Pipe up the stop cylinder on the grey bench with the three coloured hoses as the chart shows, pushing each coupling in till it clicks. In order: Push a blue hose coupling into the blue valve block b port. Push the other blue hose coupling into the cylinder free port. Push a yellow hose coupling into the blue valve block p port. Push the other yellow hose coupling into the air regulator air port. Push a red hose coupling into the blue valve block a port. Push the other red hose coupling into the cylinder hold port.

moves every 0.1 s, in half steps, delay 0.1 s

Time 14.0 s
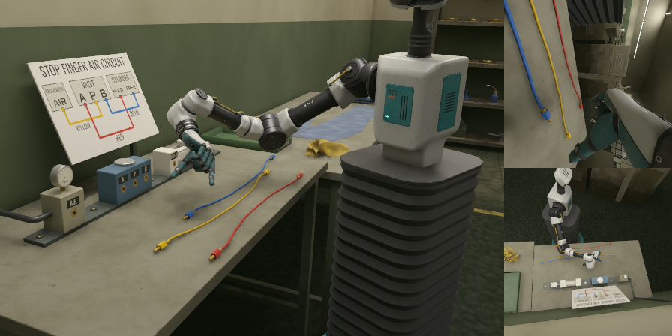C518 R460610557474566429595503467072t515488623i516606624m506544575r490540567l479539559e517594632

E378513
E400511
E436507
hold
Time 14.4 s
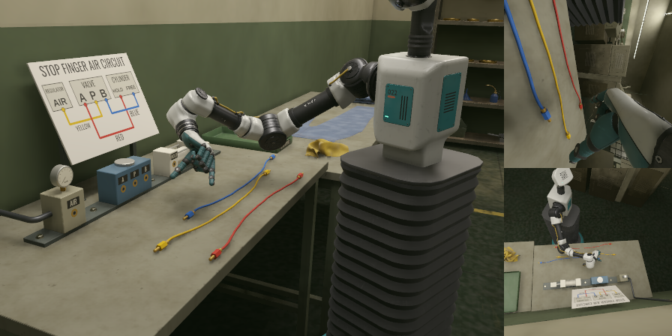C518 R460610557474566429595502467072t515488623i516606624m506544575r490540567l479539559e517594632

hold
hold
hold
hold
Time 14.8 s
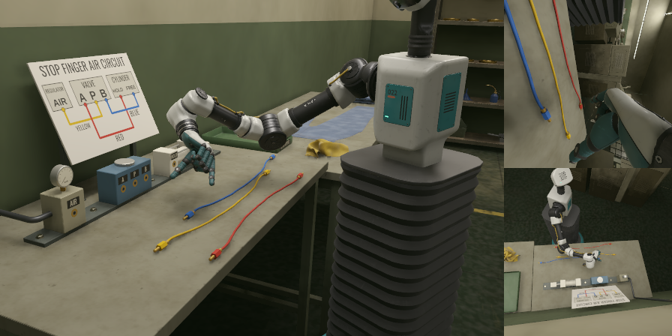C518 R460610557474566429595503467072t515488623i516606624m506544575r490540567l479539559e517594632

hold
R502502500t500504501i500496501
R502510500500502500500t500512501i500489501
R502514500t500511501i500488501
R502512500500502500500t500513500i500486500
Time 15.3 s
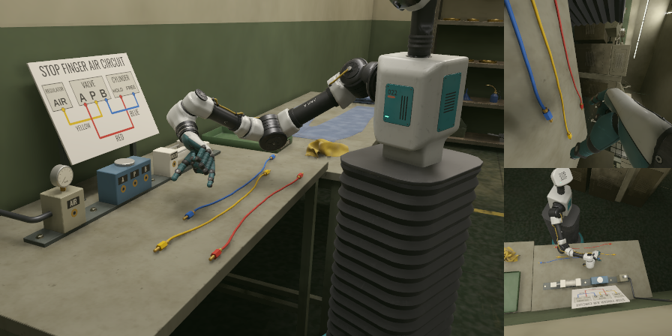C518 R460612557474566430594502467060t515496624i516597625m506544575r490540567l479539559e517594632

R502512498t500512500i500487500
R502512498500502500500t500513500i500487500
R502512498t500513500i500487500
R502512500500502502500t500512500i500488500
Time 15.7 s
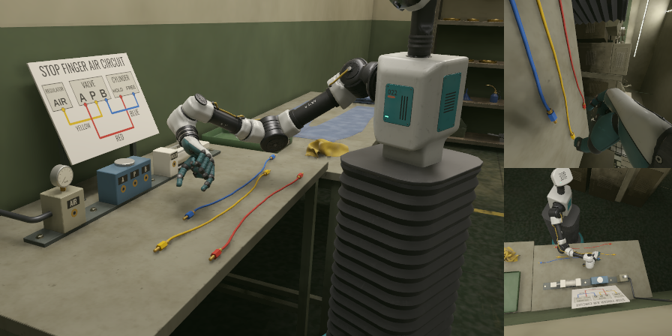C518 R460615557473566430594502466037t515510624i516581625m506544575r490540567l479539559e518595632

R502512500500502502500t500510500i500489500
R502512500500502500500t500509500i500496500
R502512500500502500500t500503500i500496500
R502512500500502500500t500503500i499498500
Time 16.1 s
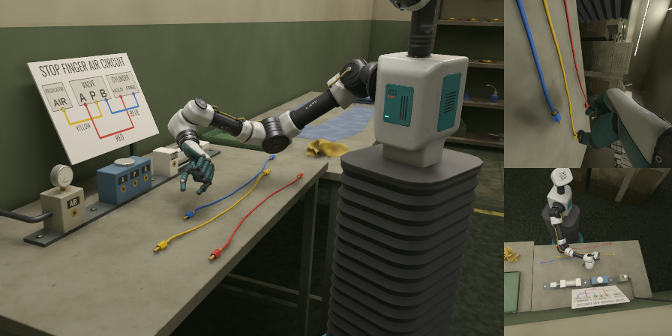C518 R460618557472566430593502465020t515523624i516570625m506544575r490540567l479539559e519596632

R502512500500502500500t500501500
R502512500500502500500t500507498i500493498m500500498r500501498l500501499
R502512500t500503499i500497499m500500499r500500499l500501500
R500512500500502502500t500509498i501491498m500500498r500500498l500500499
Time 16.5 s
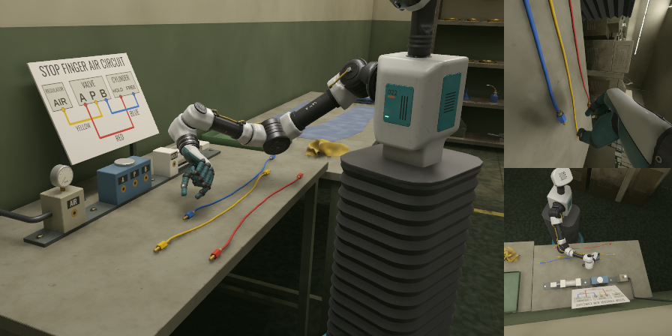C518 R460621557471566431593502463013t515527624i515566624m506544573r490540566l479539559e520597632

R500512500t500500501i500500501m500500501r501500500l500500501
R502512500500504500500t501507499i501494499m500500499r500501498l500500499
R502512500t500495501i499506501m500500502r500500501l500500501
R502512500i499505501
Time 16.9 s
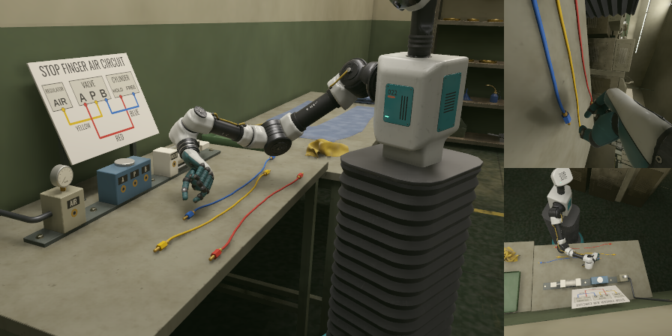C518 R459625558469566431592502462006t516532623i516561624m506544573r490541565l479539559e521598632

R502512498500502500500
R502512498
R502514498
R502516500500502502500
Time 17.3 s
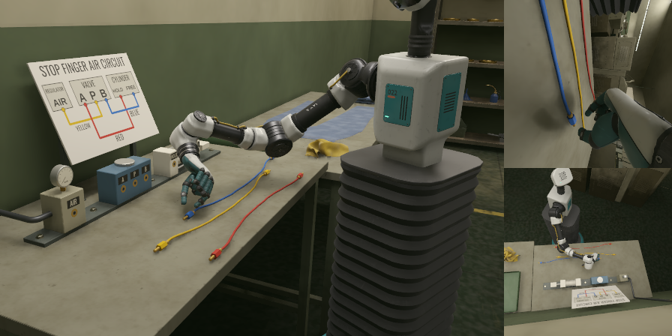C518 R459628557469566431592502461015t515526624i515567625m506544575r490540566l478539560e522599631

R502522500
R502526500500502500500t500504500i500495500
R502528500
R502526500t500504500i500495500
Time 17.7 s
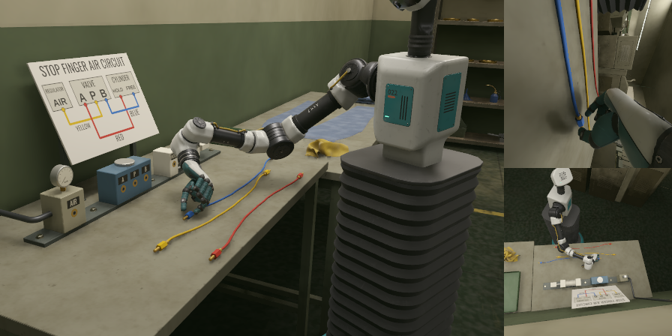C518 R459633557468565432591502459012t515527624i515565626m506544575r490540566l478539560e523601630

R502516500t500504500i501494500
hold
Rt500503500i501494500
R502504500i501495498
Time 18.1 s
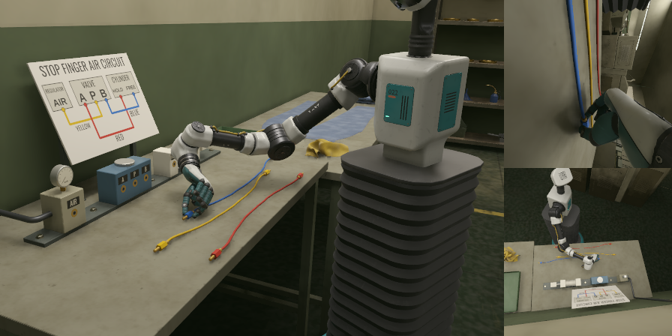C518 R459636557468565431591502460007t515531624i515561626m506544575r490540566l478539560e523602629

Rt501509497i502488496m500500497r500501498l501500498
Rt501516495i503482493r500500497
Rt502517494i504480493m500500497l501500497
R500490502t501517494m500500497r500500497
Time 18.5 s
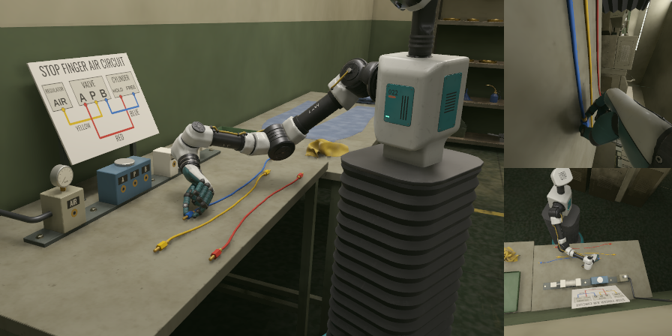C518 R459636557468565431591502460005t515533624i515560626m506544572r490540564l479539558e523602629

R500464502m500500497r500500497l501500497
R497436506502506500500i502481492m500500497r500500497
R497416510502516500500t501511497i500487495m500500497r500500497l500500498
R495428518502526500500t501507498i499491497m500500497r500500497l500500498
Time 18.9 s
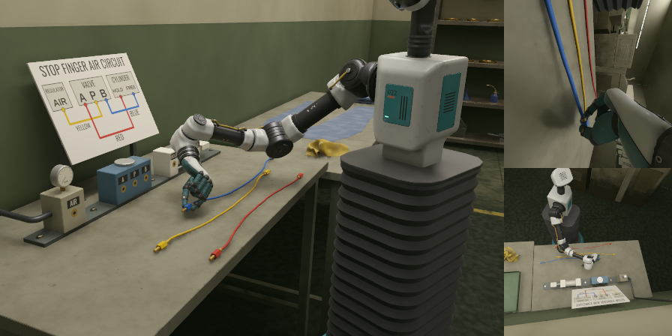C518 R458628558466566433590502457004t515532624i517559625m506544569r490540561l479539555e522600632

R493458521500534500500i500493498m500500497l500500498
R486482524500538498500t500509497i501492497m500500497r500501498l500501498
R484492524500540498500m500500497
R484490524500540498500t500508498i501492498
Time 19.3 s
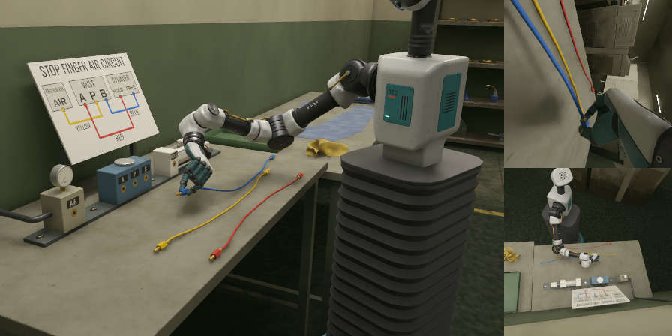C518 R455620563452567444577502436005t516531624i516559625m506544565r491540558l479540552e524597643

R486490524500540498500t500510498i501492498m500501498r499501499l500501499
R486490524500540498500t500509498
R484492524500540500500r499501499l500501499
R484490524500540500500r500502499
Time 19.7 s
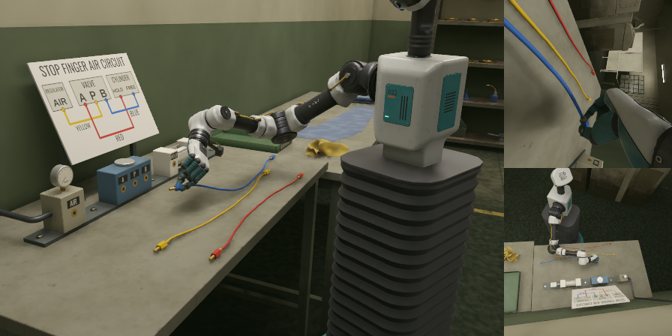C518 R451619569439568459556501417006t516531624i516559626m506545563r490541557l478541551e527595653

R484490524500540498500
R484490524500540498500
R482492524500540498500
R483492522500540498500
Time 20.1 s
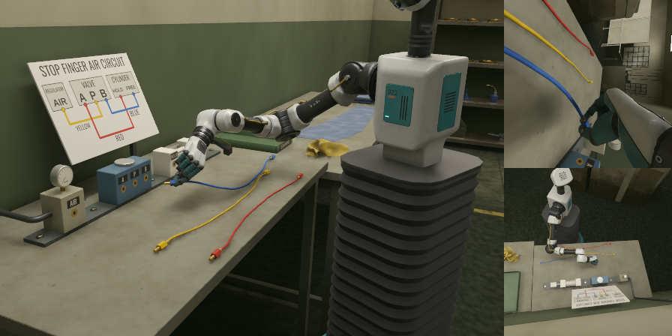C518 R447618575431569478531501405006t516531624i516559626m506545563r490543556l478542551e530594658

R483492522502542498500
R483492522502542498500t500510497i502490497
R483490522502540500500t500512496i502488496
R480490523502540498500t500514495i502487495
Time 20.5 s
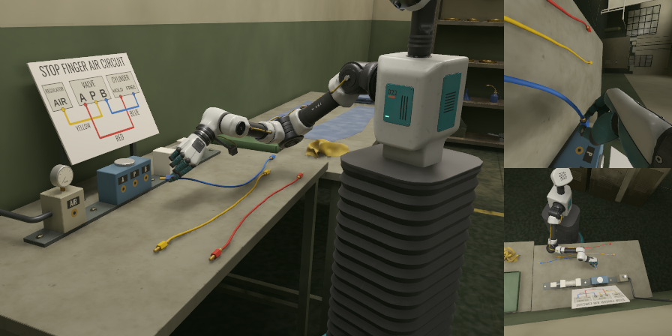C518 R442617580429571499503501400006t516531624i516559626m506545563r490543556l478542551e533599655

R480490523502540498500t500516495i502485495
R480490523500540498500t501518494i503484494
R483492522500540498500t501519494i503483494
R485492518502534500500i503482493
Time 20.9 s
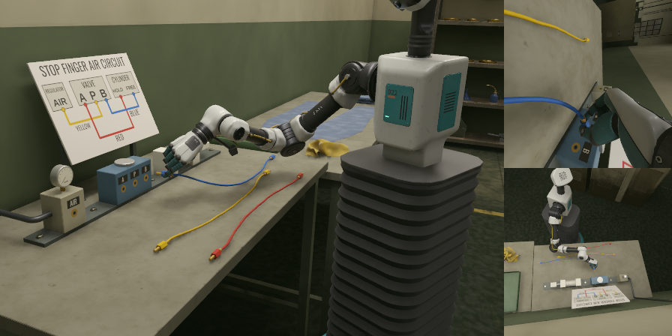C518 R438616586433572518476501403005t516532624i516558625m506545563r490543556l478542551e534604648

R490494513502526500500t502519494
R495494507502516500500
R497494504t501517495i502485495
R500496502t501511497i502491497
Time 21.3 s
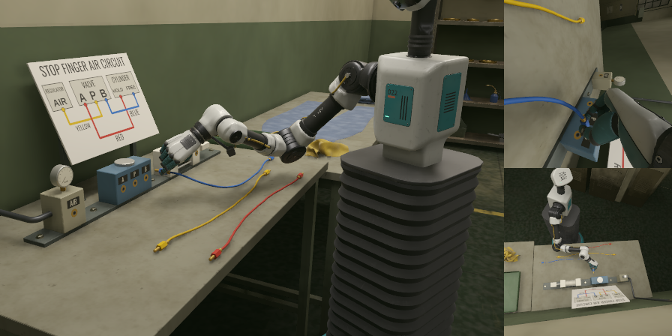C518 R436615589437572529460502408005t516532624i516558625m506545563r490543556l478542551e534607641

R502496500500502500500t500509498i501492498
R502496500
hold
hold
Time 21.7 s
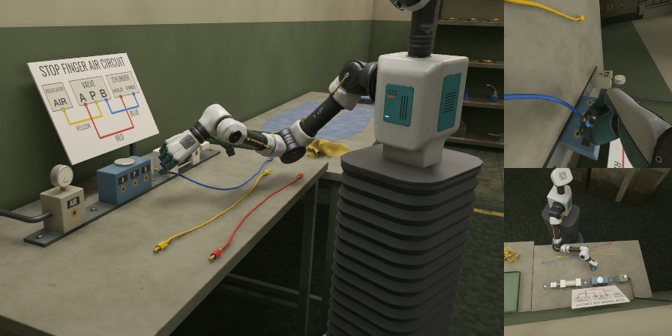C518 R435615589437572530459502409006t515532625i516559626m506545562r490543556l478542551e533608640

hold
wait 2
R495510503500500498500
R489524508498502498500
R482532511499504496500
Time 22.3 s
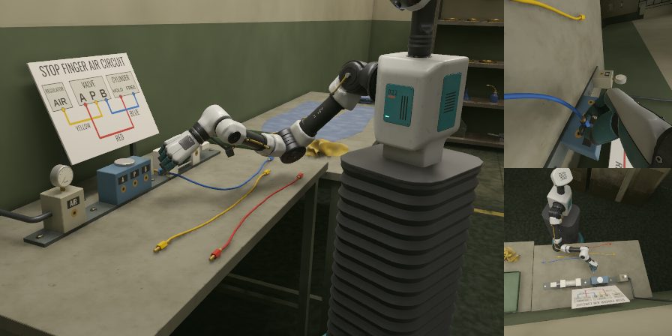C518 R435617590438572530459503409006t515532625i516559626m506545562r490543556l478542551e533608640

R482532513499504496500
R480522511
R482510510
R487500508
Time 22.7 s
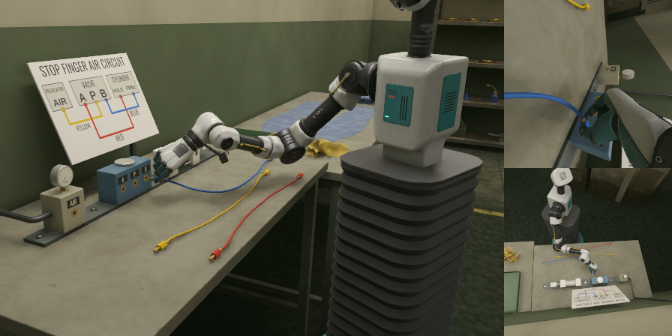C518 R430623592440574530458503409006t515532625i516559626m506545562r490543556l478542551e533608639

R491496507
R491496505
R491494503
R493496503
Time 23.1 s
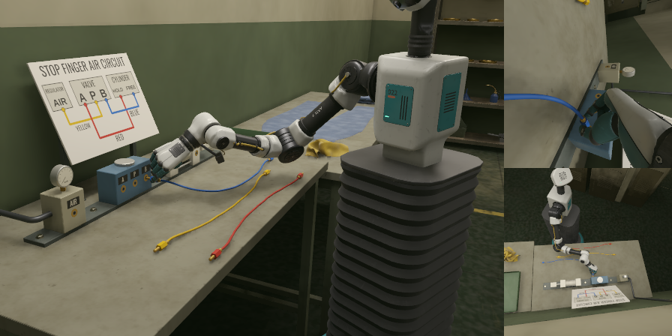C518 R428624593440574530458503409006t515532625i516559626m506545562r490543556l478542551e532607639

R495496503
R497496504
R498494502
hold
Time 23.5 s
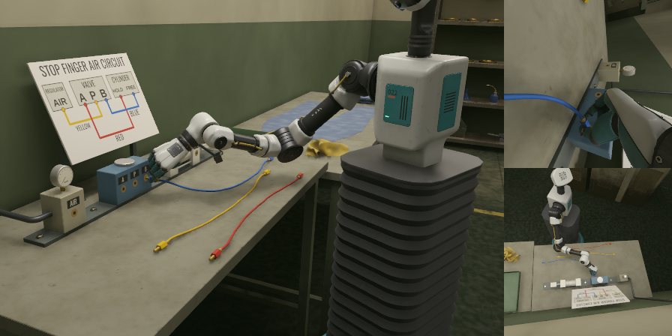C518 R426624594440574530458503409006t515532625i516559626m506545562r490543556l478542551e531606639

Rt502512496i502490496
Rt501514496i502488496
Rt501516495i502487495
Rt500509497i501492498
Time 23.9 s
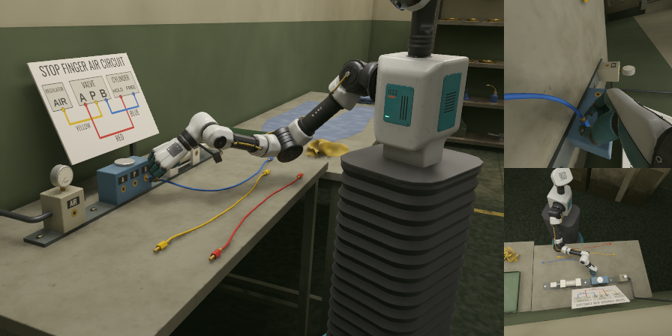C518 R426623594440574530458503409005t516532624i516558626m506545562r490543556l478542551e531606639

R502496502t501512496i502489496
R500498502t500514496i502488496
R498498502t500516495i502485495
R497498504t501518494i503484494
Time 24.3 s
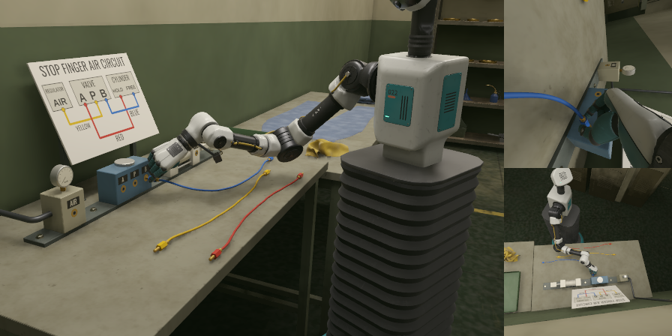C518 R426624594440574530458503409005t516532624i516558626m506545563r490543556l478542551e531606639

R495496503t501519493i503482493
R495496505
R495496503
hold
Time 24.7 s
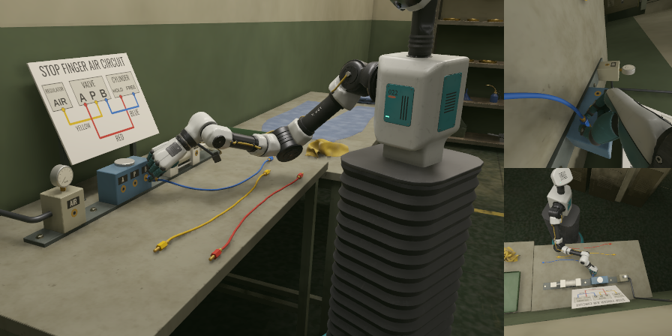C518 R425623595440574530458503409004t516533624i516558625m506545563r490543556l478542551e530606639

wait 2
Rt501523491i504479491
Rt504535483i507467482m500500501l500500501
R500498500t504539479i508463478
R498498502t504537481i507465480l500501500
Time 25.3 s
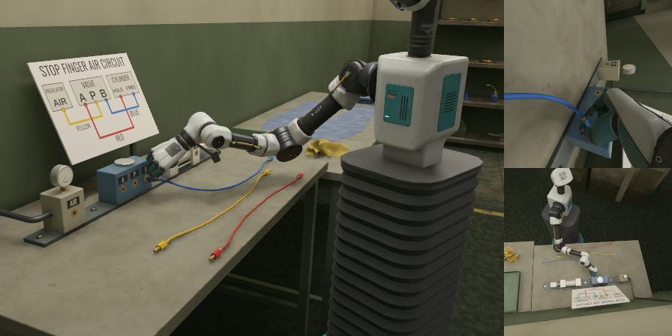C518 R425624595440574530458503409004t516533624i516558625m506545563r490543556l478542551e530605639

R497496504500498500500t504538481i508464479l500500499
R495496507t504539479i508462477m500500499
R491496507498500498500
R489496506499504496500
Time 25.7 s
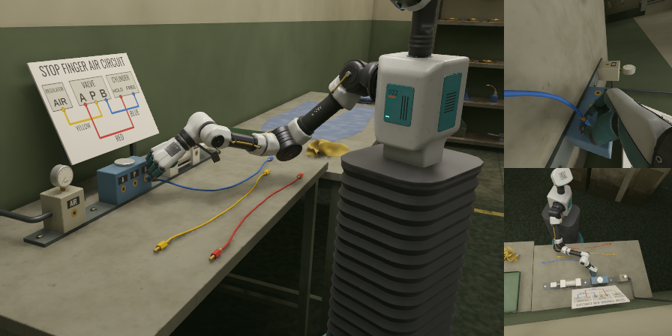C518 R424624595440574529459503409003t516534624i516558625m506545563r490543556l478542551e530605639

R487496508500506500500
R487498508501506504500
R484500510503502507500
R484500514503498507500
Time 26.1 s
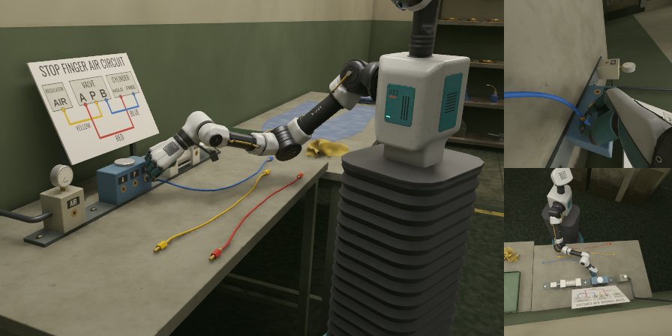C518 R424623595441575530456502410003t518534624i516558625m506545562r490543556l478542550e529605638

R482498515504498503500
R480498515502500498500
hold
R486498512
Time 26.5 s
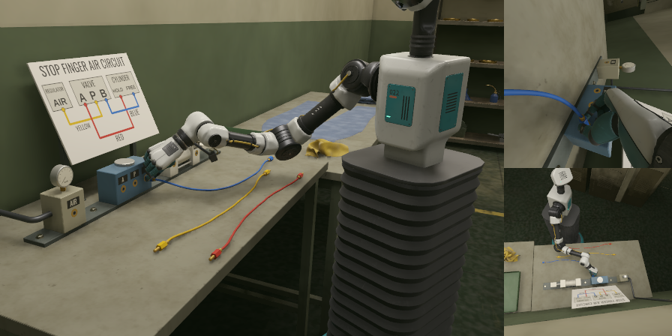C518 R422623596440575530458502409003t519533624i517557625m506545562r490543556l478542550e528604638

hold
hold
R495498505
R504496499
R507496497
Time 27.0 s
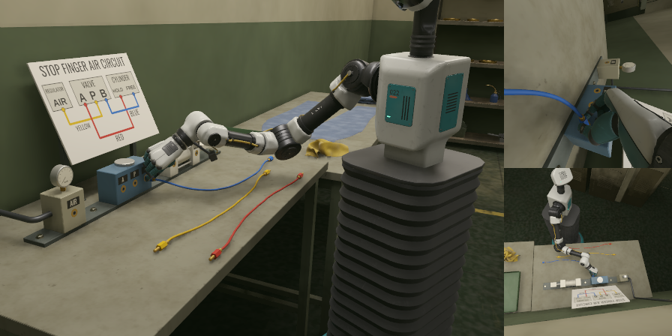C518 R423623596441575530458503409003t519534624i517557625m506545562r490543556l478542550e528604638

R507496497
hold
R502494500t502530487i506470485
Rt501511497i502489496
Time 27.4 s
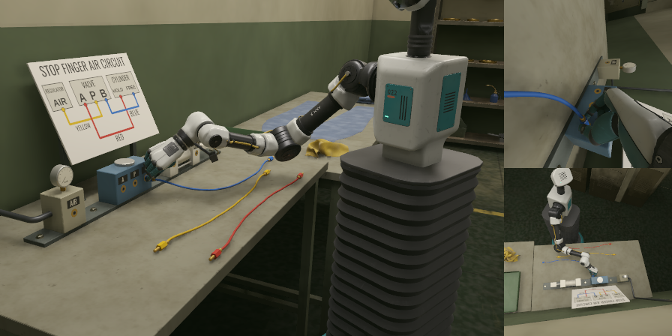C518 R423624596440574531457503410003t517534624i516557625m506545562r490543556l478542550e529605638

Rt500499500i500501500
Rt500497500i500503500
Rt500496499i499505500
Rt499495500i499507500m500499505r500498503l501499503
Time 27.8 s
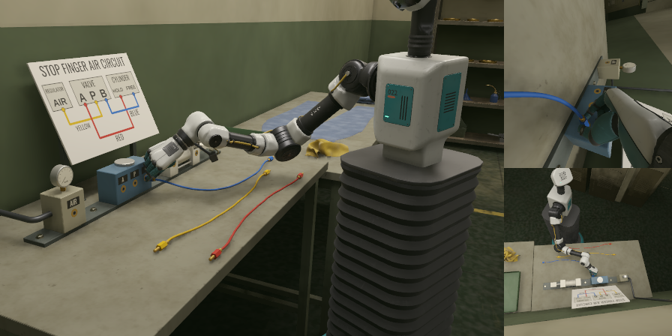C518 R423623596440574531457503410007t517531624i516559625m506545562r490543556l478542550e529605638

Rt498496500i499507500m500499504r500499503
Rt498499500i499504500m500499508r500498507l501498506
R506494499t499499500i500502500m500500505r500499504l500499503
R515474496t499499500
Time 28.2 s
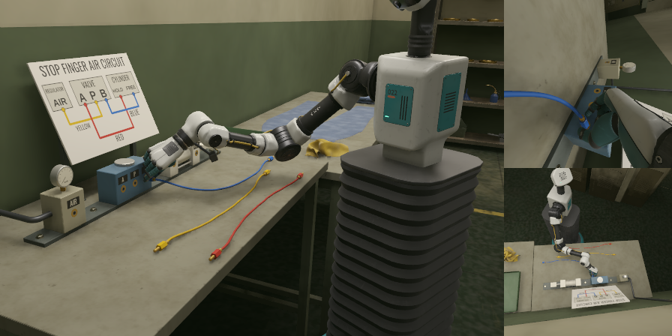C518 R423623596440574531457503410014t516527624i515567625m507544567r490542560l478540554e529605638

R531454497m500500502r500500502l500500502
R559448497m500500502
R581456500m500500502r500500502
R577468501m500500502r500500502l501500502
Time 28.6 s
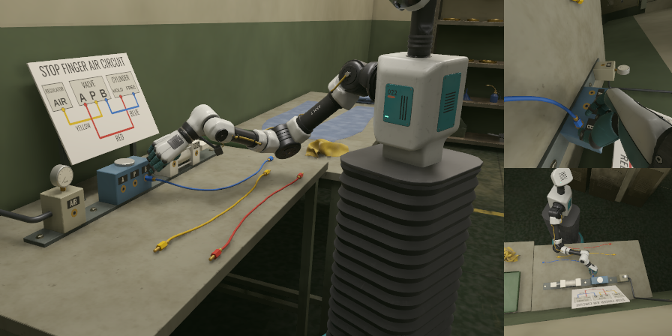C518 R429617595440574531457503410015t515526624i515568625m507544571r490541564l478539557e530604643

R557478500m500500502
R533488499
R514494498r500499501
hold
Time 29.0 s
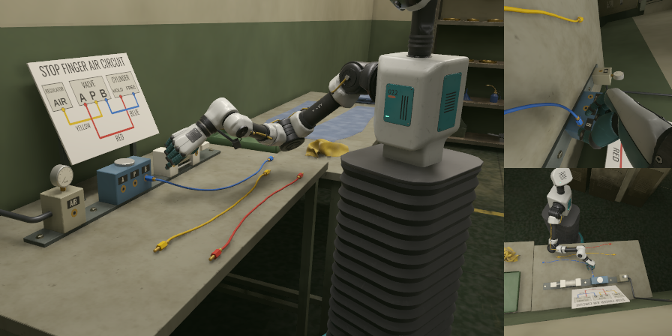C518 R441612595440574531457503410015t515526624i515568625m507543574r490541565l479539559e533601653

hold
hold
hold
B500501494
B500503483
